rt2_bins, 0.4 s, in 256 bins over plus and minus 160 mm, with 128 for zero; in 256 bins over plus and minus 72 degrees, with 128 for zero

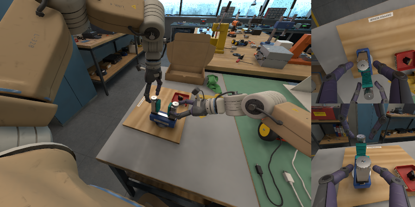R 459 192 131, -7 87 -50, 100 8 0, 46, tips 0 -32 145, 0 31 146. L 441 297 168, 0 0 -100, 100 4 0, 48, tips 0 33 146, 0 -32 147. Base. Head 34 41. Camera 97 50 499, 62 42 -66, 57 -82 0

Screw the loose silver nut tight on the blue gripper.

0 129 108 140 128 128 128 162 128 128 128 128 128 128 115 128 186 128 128 128 146 128 128 128 128 128 128 128 128 128 128 128
